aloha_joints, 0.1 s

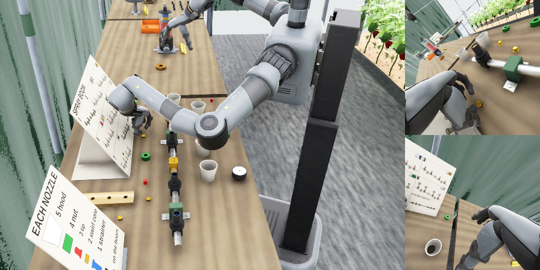R joints 89 51 -56 107 -112 94 -109, 505 3 1120, 0 0 -100, 100 0 0, 96, tips 17 -13 122, 29 106 123, 6 107 125, -18 107 121. L joints 25 62 -22 97 100 -81 -65, 529 291 875, 0 0 -100, -4 100 0, 11, tips 17 -27 108, 26 -65 108, 6 -43 75, -13 -40 66. Torso joints 641. Base. Camera -94 1361 1716, 27 -77 -57, -94 -35 2
[0.441, 1.081, -0.376, 1.695, 1.740, -1.411, -1.126, 0.11, 0.017, -0.027, 0.108, 0.026, -0.065, 0.108, 0.006, -0.043, 0.075, -0.013, -0.040, 0.066, 1.545, 0.885, -0.984, 1.861, -1.963, 1.648, -1.906, 1.00, 0.017, -0.013, 0.122, 0.029, 0.106, 0.123, 0.006, 0.107, 0.125, -0.018, 0.107, 0.121, 0.641, 0.000, 0.000, 0.000]

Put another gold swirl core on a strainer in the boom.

[0.427, 1.059, -0.394, 1.673, 1.719, -1.391, -1.152, 0.11, 0.017, -0.027, 0.108, 0.025, -0.065, 0.108, 0.006, -0.044, 0.074, -0.013, -0.040, 0.066, 1.545, 0.885, -0.984, 1.860, -1.963, 1.647, -1.906, 1.00, 0.017, -0.013, 0.122, 0.029, 0.106, 0.124, 0.006, 0.107, 0.125, -0.018, 0.107, 0.121, 0.641, 0.000, 0.000, 0.000]
